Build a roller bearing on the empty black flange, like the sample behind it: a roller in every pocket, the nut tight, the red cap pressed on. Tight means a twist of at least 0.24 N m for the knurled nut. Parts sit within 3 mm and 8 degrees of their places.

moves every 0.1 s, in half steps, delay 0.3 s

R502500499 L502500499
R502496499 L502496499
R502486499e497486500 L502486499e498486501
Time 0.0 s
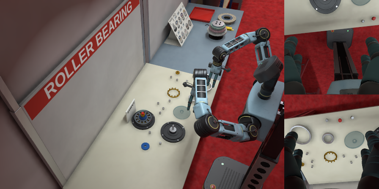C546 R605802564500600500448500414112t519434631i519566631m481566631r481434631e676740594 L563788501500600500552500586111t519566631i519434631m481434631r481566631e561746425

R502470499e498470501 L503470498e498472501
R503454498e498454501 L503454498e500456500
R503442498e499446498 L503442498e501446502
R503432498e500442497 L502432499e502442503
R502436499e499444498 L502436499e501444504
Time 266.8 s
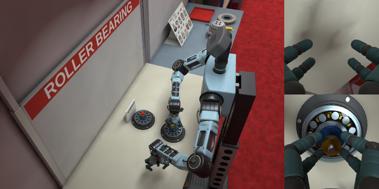C546 R533859509500600500577500436030t518477631i519523631m481523631r481477631e549789582 L502856433500600500599500512059t519538620i519462620m481462620r481538620e549764385

R501498502502360499500
R502500501501360498500
R502500501501362498500
R502498501499370498500
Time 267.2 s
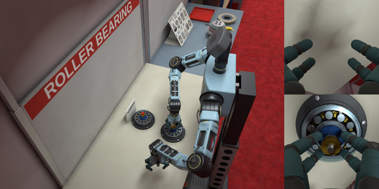C546 R533859509499600500599501512030t518477631i519523631m481523631r481477631e544781581 L502856433500600500599500512059t519538620i519462620m481462620r481538620e549764385

R502498501500406500500
hold
R502498501500482500500
R502498501
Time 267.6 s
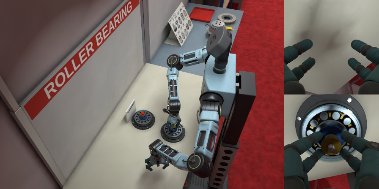C546 R533859509500600501560499580030t518477631i519523631m481523631r481477631e539774579 L502856433500600500599500512059t519538620i519462620m481462620r481538620e549764385

hold
R502500501
R502500501500504500500t500505500i500495500m500495500r500506500
R502500501500510500500
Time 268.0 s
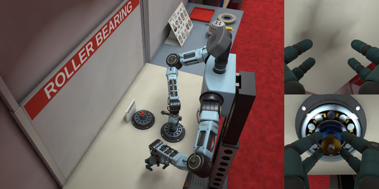C546 R533859509500600501540499592030t518477631i519523631m481523631r481477631e539773579 L502856433500600500599500512059t519538620i519462620m481462620r481538620e549764385

R502500501498522501500t500505500i500495500m500495500r500506500
R502500501498534501500t500505500i500495500m500495500r500506500
R502500501500552500500t500505500i500495500m500495500r500501500
R502498501501574502500t500500499i500495500m500495500
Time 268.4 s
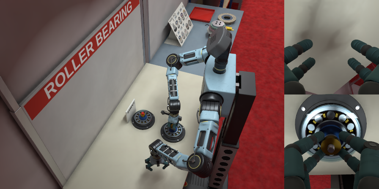C546 R533859509500600501543499590022t518481631i519519631m481519631r481481631e539773579 L502856433500600500599500512059t519538620i519462620m481462620r481538620e549764385

R502500501501596502500t500499500i500501500m500495500
R502500501501614502500t500505499i500496499m500495498r500507498
R502500501500624500500t500511496i500489495m500487494r500516494
R502500501500630500500t500516494i500480491m500480490r500523490
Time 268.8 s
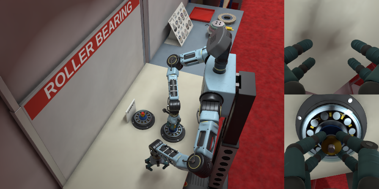C546 R533859509500600500565500576016t518484631i519515631m481516631r481483632e540775580 L502856433500600500599500512059t519538620i519462620m481462620r481538620e549764385

R503500503500632500500t500516493i500479490m500478489r500523489
R503498503501634502500
R503498503501634502500m500478489
R503498503501634502500
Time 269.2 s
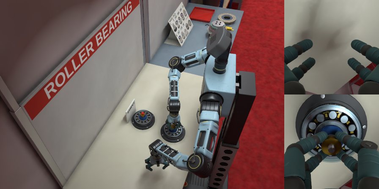C546 R533859509500600501599500516012t519486630i519513630m481514631r481486631e544781581 L502856433500600500599500512059t519538620i519462620m481462620r481538620e549764385

R503498503501634502500t499513495
R503498503499632502500
R503498503499632502500e532534498
R503498503500632500500
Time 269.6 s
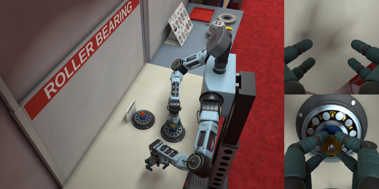C546 R533859509500600501575500434008t520488630i519512630m481514631r481487631e549788582 L502856432500600500599500512059t519538620i519462620m481462620r481538620e549764385

R503498503500634500500
R503498503500634500500
R503498503501634502500
R503498503501634502500
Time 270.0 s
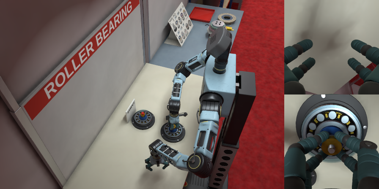C546 R533859509500600500507500400008t520489630i519512630m481514631r481487631e555794582 L502856433500600500599500512059t519538620i519462620m481462620r481538620e549764385

R503498503501634502500
R503498503501634502500
R503498503501632502500e542532479
R503498503501632502500
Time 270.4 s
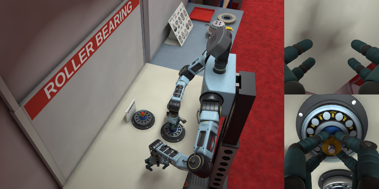C546 R533859509500600501434501425008t520489630i519513630m481514631r481487631e562801580 L502856432500600500599500512059t519538620i519462620m481462620r481538620e549764385

R503498503499632502500
R503498503499634502500
R503498503501634502500
R503498503501634502500e549522460
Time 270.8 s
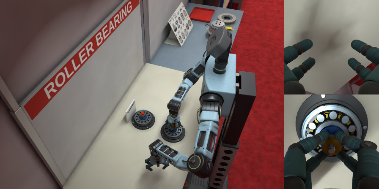C546 R533859509500600501400500493008t520489630i519512630m481514631r481487631e569806576 L502856432500600500599500512059t519538620i519462620m481462620r481538620e549764385

R505498503501634502500
R503498503501634502500
R503498503501632502500
R504498501501632502500e548512446
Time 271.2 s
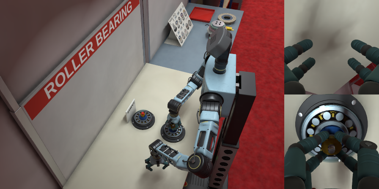C546 R533859509500600500425500566008t520489630i519512630m481513631r481487631e578811570 L502856432500600500599500512059t519538620i519462620m481462620r481538620e549764385

R504498501501632502500
R502496501501634502500
R502496501500610500500
R502498501500568500500
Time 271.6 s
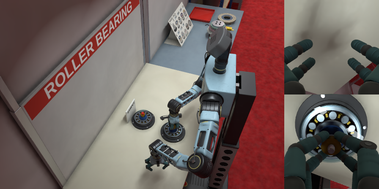C546 R533859509500600500493500600008t520489630i519512630m481513631r481487631e587814562 L502856433500600500599500512059t519538620i519462620m481462620r481538620e549764385

hold
hold
R502496501501502502500
hold
